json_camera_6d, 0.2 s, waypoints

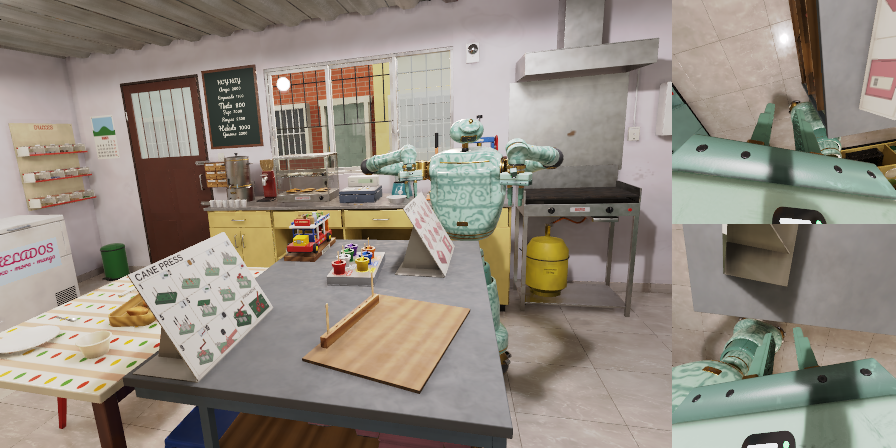R 375 -140 2020, 8 100 1, -100 8 -4, 27. L 720 -85 1640, 6 98 21, -73 -10 67, 27. Base. Camera 1413, -7 -97 -21
{"right": {"position": [0.375, -0.140, 2.020], "rotation": [0.036, 0.005, -0.999, -0.996, 0.083, -0.035], "gripper": 0.027}, "left": {"position": [0.720, -0.085, 1.640], "rotation": [-0.680, 0.196, -0.707, -0.731, -0.103, 0.675], "gripper": 0.027}, "base": [0.000, 0.000, 0.000]}

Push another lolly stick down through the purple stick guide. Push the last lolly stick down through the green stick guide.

{"right": {"position": [0.375, -0.140, 2.020], "rotation": [0.035, 0.005, -0.999, -0.996, 0.082, -0.035], "gripper": 0.027}, "left": {"position": [0.720, -0.085, 1.640], "rotation": [-0.680, 0.195, -0.707, -0.731, -0.103, 0.675], "gripper": 0.027}, "base": [0.000, 0.055, -0.102]}
